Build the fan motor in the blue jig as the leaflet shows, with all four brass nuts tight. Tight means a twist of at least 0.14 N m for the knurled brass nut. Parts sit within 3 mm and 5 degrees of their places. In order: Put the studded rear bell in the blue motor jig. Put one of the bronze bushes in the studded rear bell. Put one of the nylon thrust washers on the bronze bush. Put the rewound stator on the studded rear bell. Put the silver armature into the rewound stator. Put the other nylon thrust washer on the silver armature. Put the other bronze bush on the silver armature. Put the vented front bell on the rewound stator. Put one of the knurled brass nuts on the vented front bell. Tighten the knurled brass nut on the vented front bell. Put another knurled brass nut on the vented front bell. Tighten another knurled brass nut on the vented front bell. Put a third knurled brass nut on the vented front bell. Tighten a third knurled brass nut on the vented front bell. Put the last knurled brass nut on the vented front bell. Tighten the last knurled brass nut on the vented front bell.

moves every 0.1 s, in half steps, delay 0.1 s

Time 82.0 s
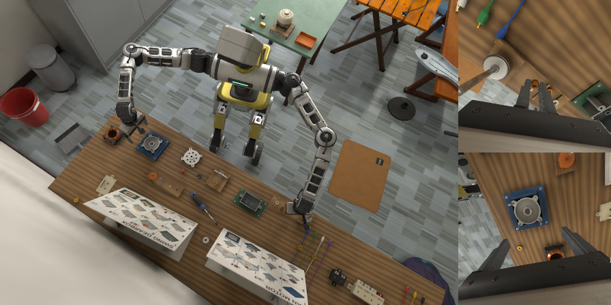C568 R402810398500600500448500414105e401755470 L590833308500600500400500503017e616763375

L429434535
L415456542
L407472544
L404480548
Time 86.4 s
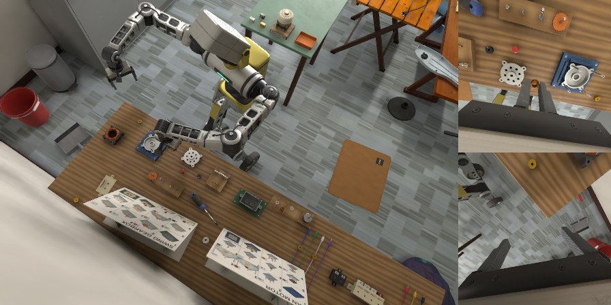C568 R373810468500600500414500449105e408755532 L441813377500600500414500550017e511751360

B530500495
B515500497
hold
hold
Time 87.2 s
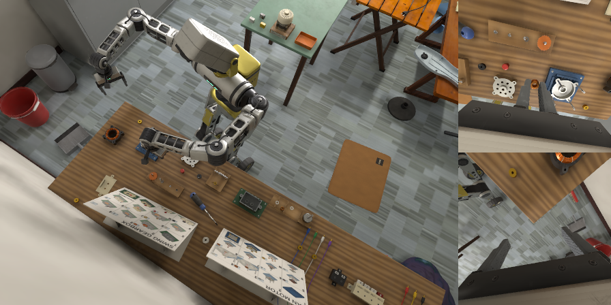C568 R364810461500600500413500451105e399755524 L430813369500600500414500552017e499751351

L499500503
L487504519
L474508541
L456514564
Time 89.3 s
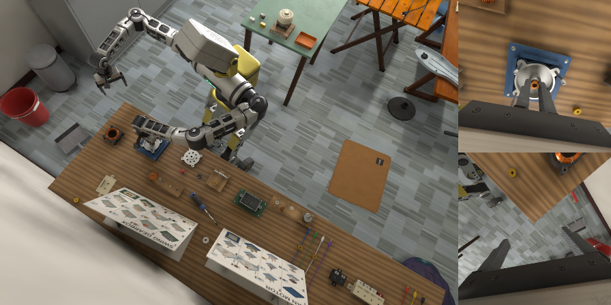C568 R364810461500600500413500451105e399755524 L411837397500600500414500552017e477767373

L500510500
L500508500
L500506500
L500502500500500500510
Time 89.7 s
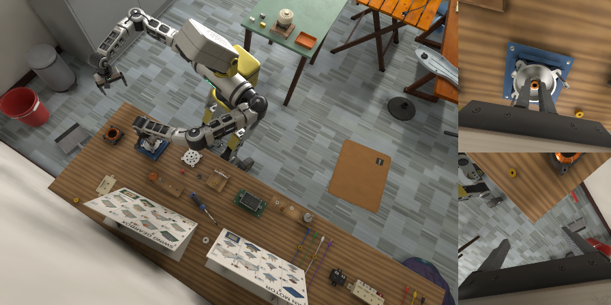C568 R364810461500600500413500451105e399755524 L411839397500600500414500552017e477768373

hold
hold
hold
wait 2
L500476500
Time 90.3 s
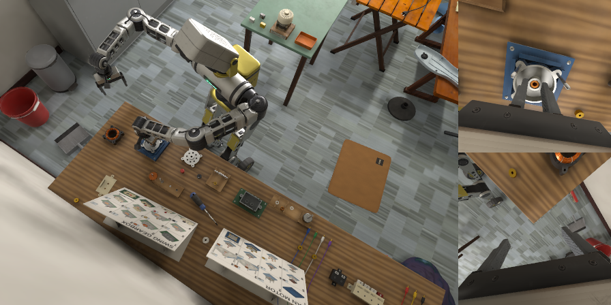C568 R364810461500600500413500451105e399755524 L411839397500600500414500552027e477768373

L500448500
L504420499
L514410493500496500500
L547430478500488500500
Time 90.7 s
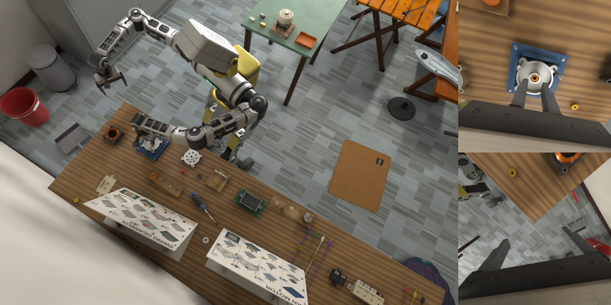C568 R364810461500600500413500451105e399755524 L411830397500600500414500552027e478763372

L580464462500478500500e560458427
L596490454502474499500e576468419
L602502452501472497500
L602506452501472497500
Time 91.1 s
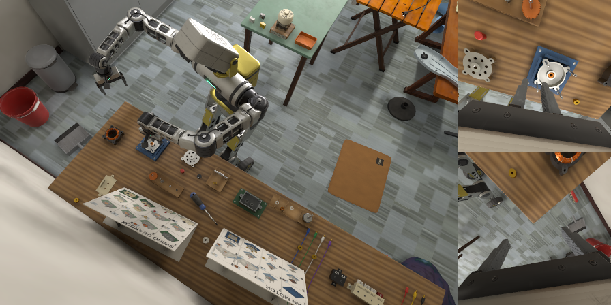C568 R364810461500600500413500451105e399755524 L426820390499600500408499540027e490753358

L602506452499472498500
L604506452499472498500
L604508452499472498500
L602508452501472497500
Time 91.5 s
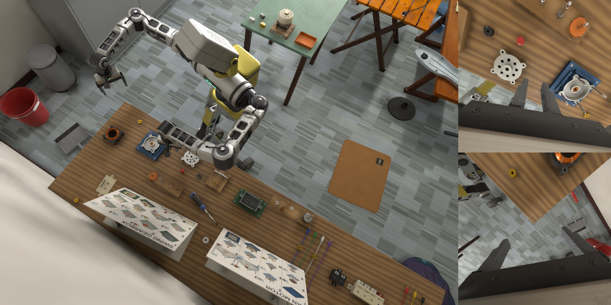C568 R364810461500600500413500451105e399755524 L447820380499600500402499520027e509751345

L602506452502472499500e608494469
L604506452500472500500e614500476
L602504452499472498500e617506483
L602506452499472498500e618512493
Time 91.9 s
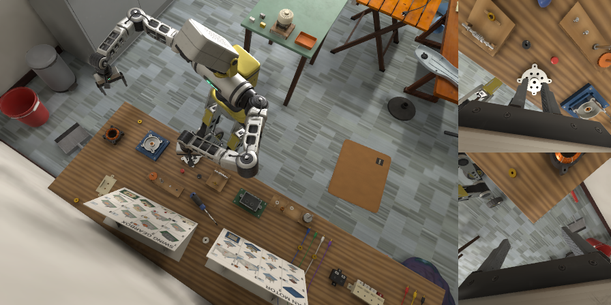C568 R364810461500600500413500451105e399755524 L469821370499600500400499500027e532751338

L602506452499472498500e626514504
L602504452499472498500
L602504452501472497500
L600504453501472497500
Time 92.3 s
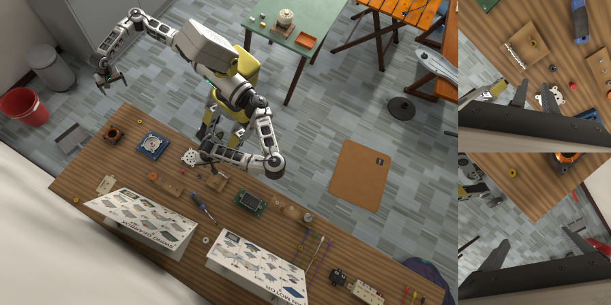C568 R364810461500600500413500451105e399755524 L491822360499600500402499479027e559754338

L600504453499472498500
L602506452499472498500
L601506451500472500500
L601504451500472500500
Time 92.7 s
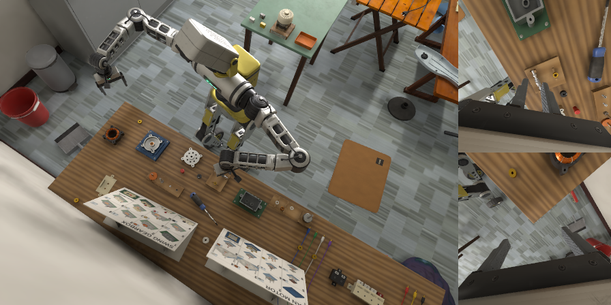C568 R364810461500600500413500451105e399755524 L513823350500600500409500459027e585763349

L601504451499472498500
L601504451499474498500e560544577
L601504451499474498500e548542572
L601504451499472498500e540532567
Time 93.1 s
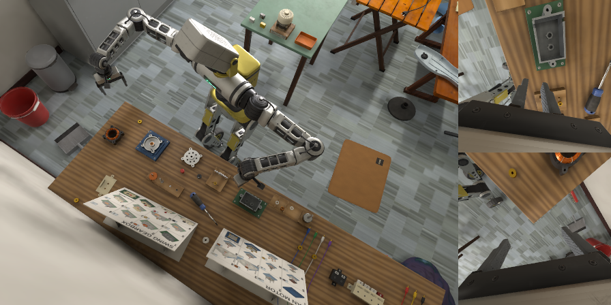C568 R364810461500600500413500451105e399755524 L534824340499600500419500442027e602772366

L603504450499472498500e528522556
L604506452499472498500e521518548
L601510451499472498500e515512537
L596526454499474498500e513506532
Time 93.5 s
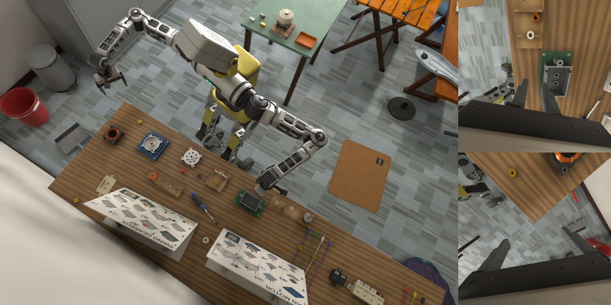C568 R364810461500600500413500451105e399755524 L559825329499600500435500424027e609779381

L585540458499478498500e507506521
L564544470499484498500
L540536480497490499500
L518522490497494499500
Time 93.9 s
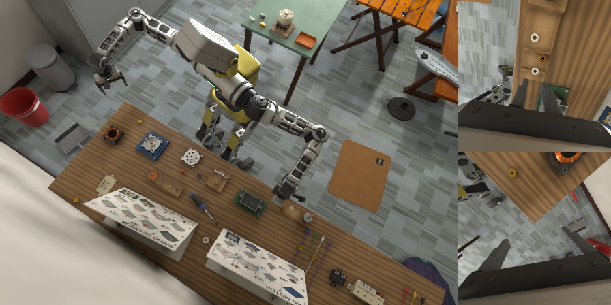C568 R364810461500600500413500451105e399755524 L575833322500600501446500416027e610780384

hold
hold
hold
L496516501
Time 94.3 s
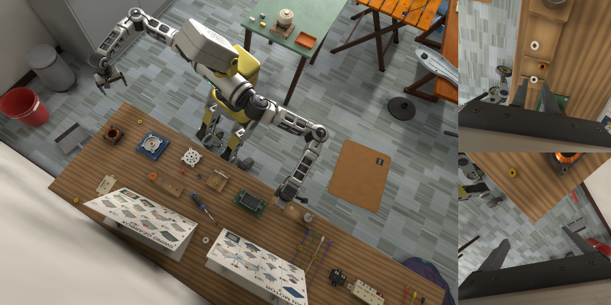C568 R364810461500600500413500451105e399755524 L576835321500600499448500415027e610780384

L493532504
L493536504
L495530504e497508499
L498524501
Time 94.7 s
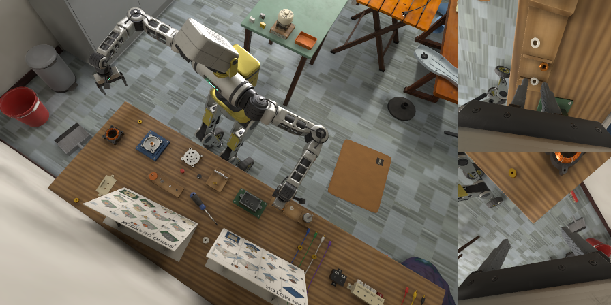C568 R364810461500600500413500451105e399755524 L575841321500600500448500415027e610780384

L500520500
L500512500
hold
hold
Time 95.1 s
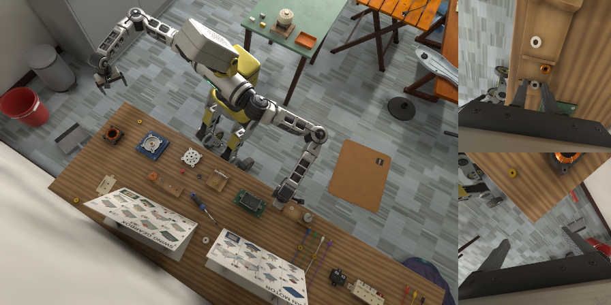C568 R364810461500600500413500451105e399755524 L575845321500600499448500415027e610781384

L500498500500500500473
hold
L500500500
hold
hold
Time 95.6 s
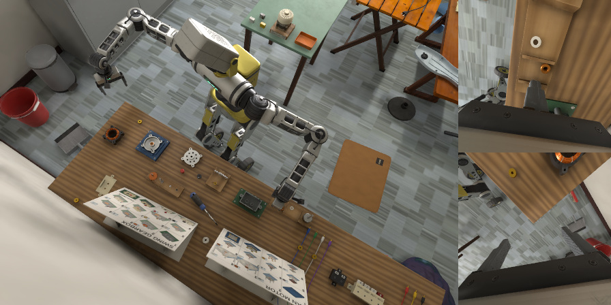C568 R364810461500600500413500451105e399755524 L575844321500600500448500415000e610781384

hold
L499502498500500500527
hold
L500502500
hold
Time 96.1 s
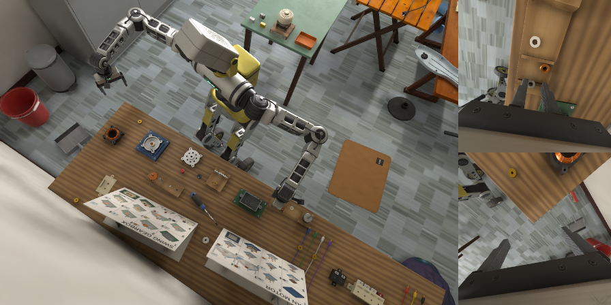C568 R364810461500600500413500451105e399755524 L575844321500600500448500415027e610780384

L501496502
L501482502
L500468500
L500458500e501500502
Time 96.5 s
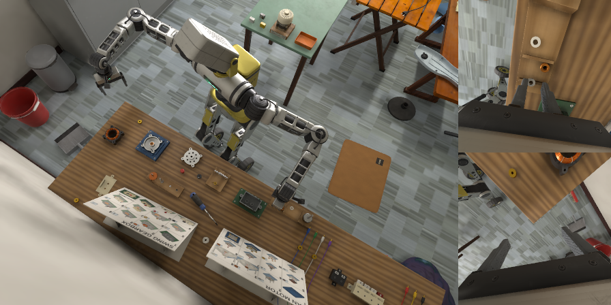C568 R364810461500600500413500451105e399755524 L575842321500600500448500415027e610780384

L500460500e500502500
L500466500e499500498
L500478500
hold
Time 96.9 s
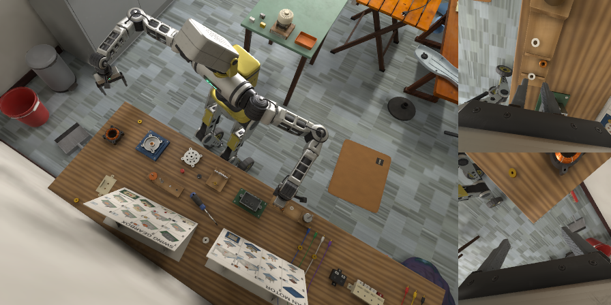C568 R364810461500600500413500451105e399755524 L575833321500600499448500415027e610780384

hold
L500500500
hold
L501510502
L504528505
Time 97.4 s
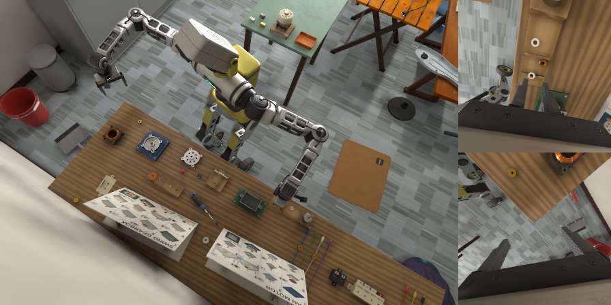C568 R364810461500600500413500451105e399755524 L575834322500600500448500415027e610780384

L505540509
L505542509e501508508
L502536506e499510504
L501526502
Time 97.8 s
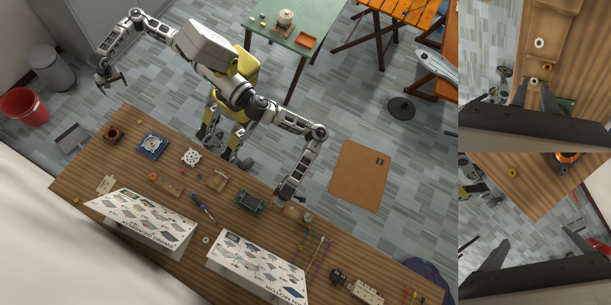C568 R364810461500600500413500451105e399755524 L576841323500600500448500415027e611781386

L500516500
L500508500
hold
hold
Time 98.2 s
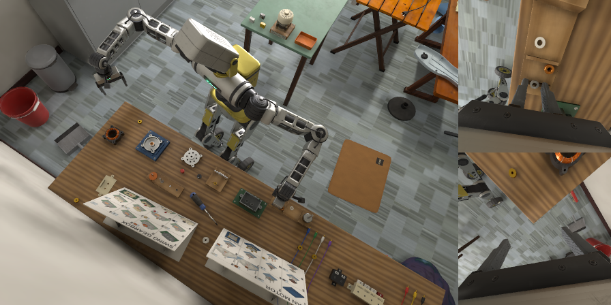C568 R364810461500600500413500451105e399755524 L576845323500600500448500415027e611781386

L500500500500500500473
hold
hold
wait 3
L500476500
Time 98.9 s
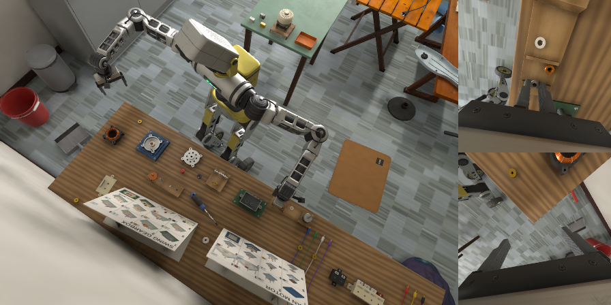C568 R364810461500600500413500451105e399755524 L576845323500600500448500415017e611781386

L494448502
L478426510e499498498
L458418519e497498491
L434432529e493494479
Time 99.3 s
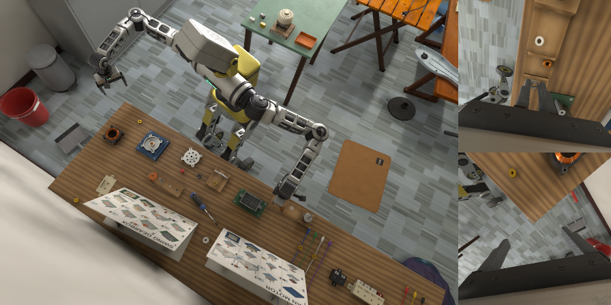C568 R364810461500600500413500451105e399755524 L574835324500600499448500415017e611780386

L414458540e490492472
L401480544503500501500e487490462
L399492545e482486453
L398498548e475482445
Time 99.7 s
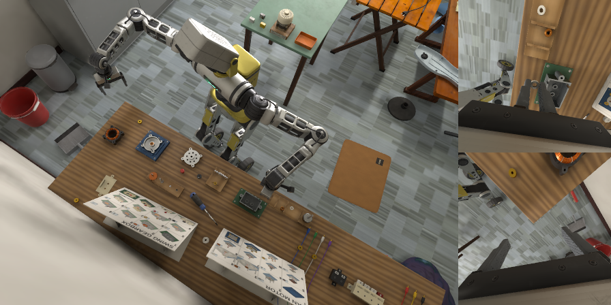C568 R364810461500600500413500451105e399755524 L554825333500600500448500415017e608778378

L398496548e465476436
L398496548e459470429
L397498546
L397496546
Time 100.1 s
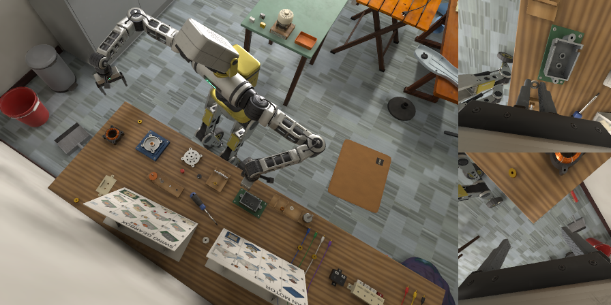C568 R364810461500600500413500451105e399755524 L535824341501600500448500415017e602774367

L397498546
L395496546
L395498546
L397496546
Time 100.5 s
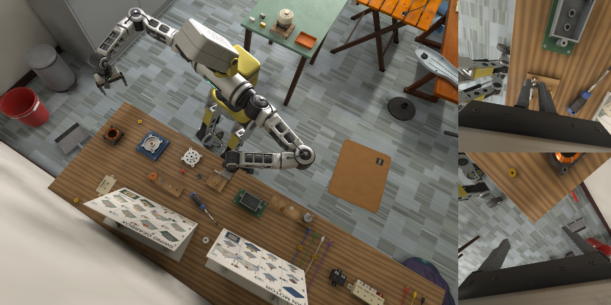C568 R364810461500600500413500451105e399755524 L513823351501600500448500415017e585763349

L397496546e372456453
L395496546e368460465
L395496546e368464479
L395498546
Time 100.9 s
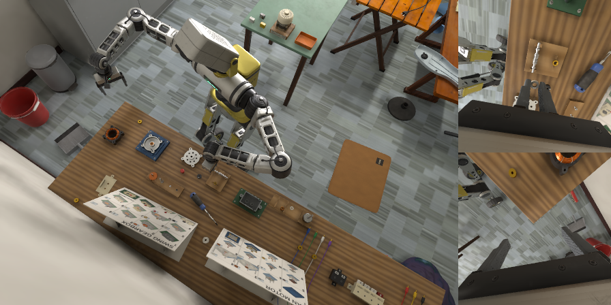C568 R364810461500600500413500451105e399755524 L489822362501600500448500415017e551751337

L395496544
L395496544
L395496546
L397496546
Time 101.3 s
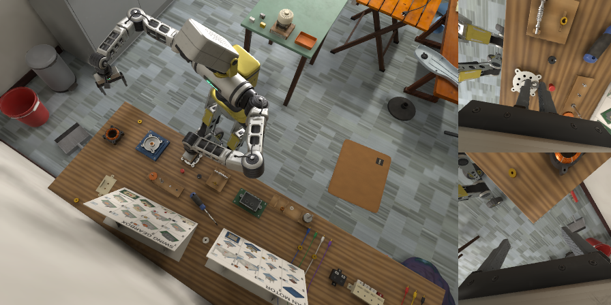C568 R364810461500600500413500451105e399755524 L467822372501600500448500415017e525749339

L397496546e396498536
L397496546e399498545
L397498546
L397496546
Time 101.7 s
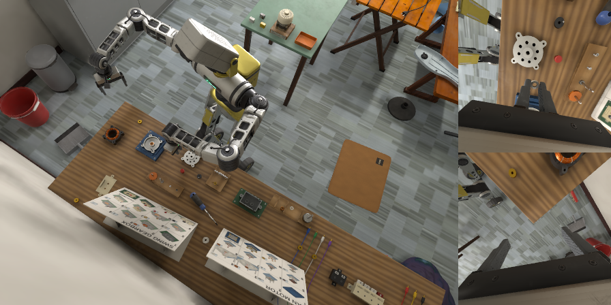C568 R364810461500600500413500451105e399755524 L445821382501600500448500415017e503749348

L395496544
L397496544
L398498543
L413512536
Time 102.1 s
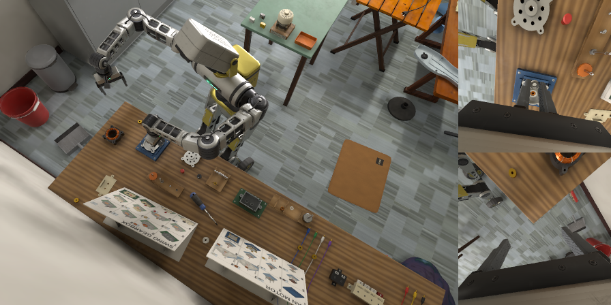C568 R364810461500600500413500451105e399755524 L426820391501600500448501415017e489752359

L433530527
L460550514
L484560503
L497560497
